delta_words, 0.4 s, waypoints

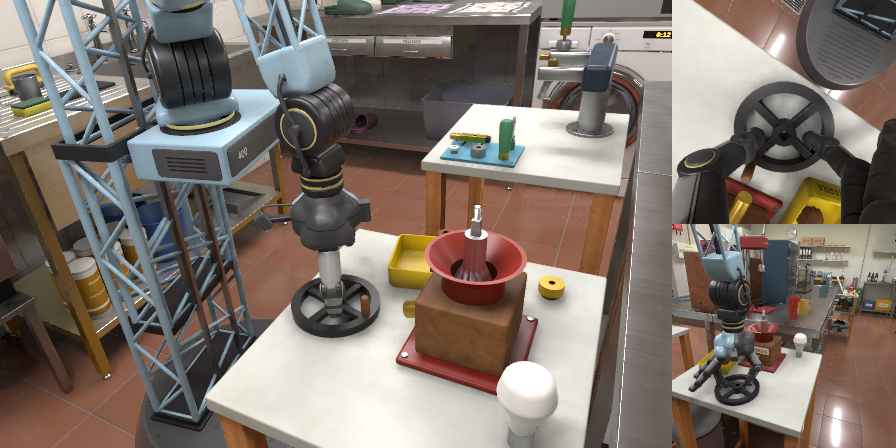R -44 485 640, 0 100 0, -3 0 100, 48, tips 0 -37 176, 30 123 159, 0 35 178, -30 125 157. Camera 1357, -4 50 87, 100 8 0

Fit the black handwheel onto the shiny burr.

R down 13 tipaway 0 open 1t500500500i500502498m500500500r500499500
